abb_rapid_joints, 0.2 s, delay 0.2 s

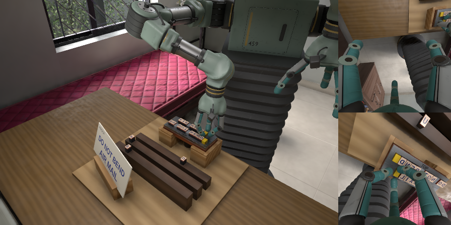R joints 99 33 -118 124 -126 82 4, 410 -147 113, 9 -4 -100, -41 -91 0, 20, tips 0 -14 147, 15 6 149, -22 10 148. L joints 115 29 -97 102 -103 111 -54, 462 111 344, 0 0 -100, 0 -100 0, 142, tips 0 82 147, 71 -41 147, -71 -41 147. Torso joints 403. Base. Camera 1075 -82 659, -78 -24 -58, -30 95 0
T_ROB_R: MoveAbsJ [99.2,32.5,-118.2,124.4,-125.9,82.0,3.9], vmax, fine, tool0;
T_ROB_R: g_MoveTo 20.0;
T_ROB_R: Set_thumb [0.0,-13.8,146.7];
T_ROB_R: Set_index [15.2,6.1,148.7];
T_ROB_R: Set_middle [-21.5,10.4,148.4];
T_ROB_L: MoveAbsJ [115.3,28.8,-96.9,101.9,-103.3,110.7,-53.8], vmax, fine, tool0;
T_ROB_L: g_MoveTo 142.1;
T_ROB_L: Set_thumb [0.0,82.0,146.6];
T_ROB_L: Set_index [71.1,-41.0,146.5];
T_ROB_L: Set_middle [-71.1,-41.0,146.5];
Set_torso [403.0];
Set_base [0.0,0.0,0.0];

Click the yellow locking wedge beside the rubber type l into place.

T_ROB_R: MoveAbsJ [99.5,32.7,-118.0,124.3,-125.3,82.0,3.4], vmax, fine, tool0;
T_ROB_R: g_MoveTo 23.9;
T_ROB_R: Set_index [19.5,10.5,147.6];
T_ROB_R: Set_middle [-22.2,11.0,148.4];
